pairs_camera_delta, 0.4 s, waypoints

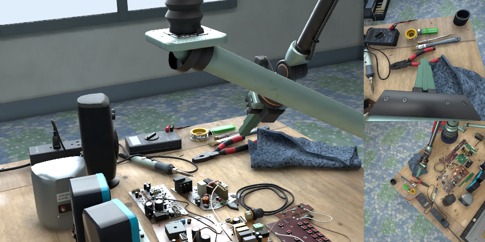R 145 21 1260, -30 52 80, 94 2 34, 0. Camera 524, -4 -94 -35

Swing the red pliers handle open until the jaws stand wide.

position x=-7 y=+5 z=+9 rotation rx=+0.0 ry=-0.5 rz=-0.2
